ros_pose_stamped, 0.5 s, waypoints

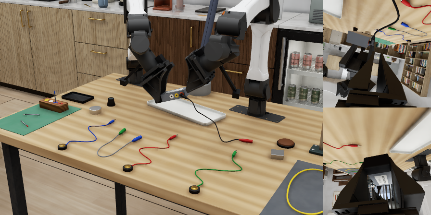R 360 88 103, -16 61 -78, -94 -33 -7, 48. L 362 217 159, 21 -79 -57, 95 29 -6, 13. Camera 1395 962 597, -71 -60 -37, -64 77 -1
right_pose: {position: {x: 0.3596, y: 0.0877, z: 0.1025}, orientation: {x: -0.776, y: 0.535, z: 0.253, w: 0.218}}
right_gripper: {position: 0.0477}
left_pose: {position: {x: 0.3618, y: 0.2173, z: 0.1590}, orientation: {x: 0.516, y: 0.721, z: -0.294, w: 0.357}}
left_gripper: {position: 0.0126}

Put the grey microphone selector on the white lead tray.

right_pose: {position: {x: 0.3020, y: 0.0789, z: 0.0925}, orientation: {x: -0.735, y: 0.623, z: 0.207, w: 0.170}}
right_gripper: {position: 0.0378}
left_pose: {position: {x: 0.3585, y: 0.2276, z: 0.1590}, orientation: {x: 0.506, y: 0.729, z: -0.293, w: 0.356}}
